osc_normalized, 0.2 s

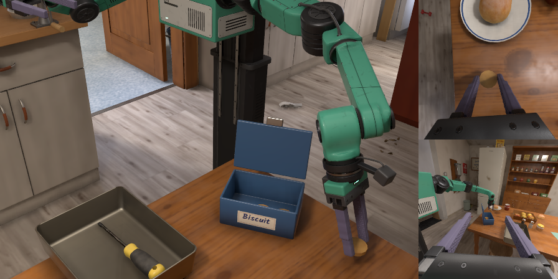R 481 -27 370, -30 95 -10, 95 30 0, 80. L 311 711 56, -1 34 -94, 100 3 0, 41. Camera 933 982 663, -58 -63 -53, -74 68 0

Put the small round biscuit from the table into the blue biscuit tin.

[-0.003, -0.002, 0.001, 0.000, 0.000, 0.000, -1.00, -0.005, -0.131, 0.183, -0.028, 0.000, 0.202, 0.03]
